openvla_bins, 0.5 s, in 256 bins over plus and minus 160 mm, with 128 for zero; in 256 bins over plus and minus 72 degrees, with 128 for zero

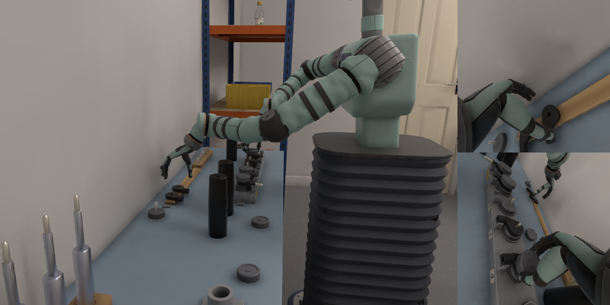R 102 -11 1529, -2 97 25, -85 12 -51, 41, tips 13 13 104, 19 66 105, 4 68 105. L -173 77 1231, -1 97 26, 100 -1 6, 70, tips 13 2 105, 18 -81 106, 4 -81 105. Base. Camera 451, 1 -97 -25

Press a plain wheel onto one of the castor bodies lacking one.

128 132 129 128 128 128 85 128 129 128 128 128 128 128 128 128 128 128 128 128 128 128 223 128 128 128 128 128 128 128 128 128 128 128 128
